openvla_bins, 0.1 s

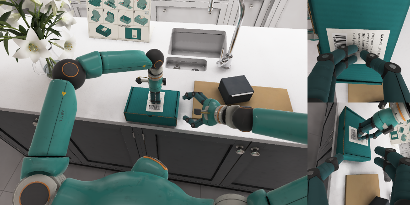R 127 20 773, -57 -11 81, 7 -99 -8, 59, tips 0 -39 146, 12 38 147, -12 38 147. L 15 -18 934, 5 60 80, 14 -79 59, 4, tips 0 11 145, 12 -10 147, -12 -10 146. Base. Camera 824, -5 -60 -80

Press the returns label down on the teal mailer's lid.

131 128 126 129 128 128 121 128 128 128 128 128 128 128 128 128 128 129 129 128 128 128 7 128 128 128 128 128 128 128 128 128 128 128 128
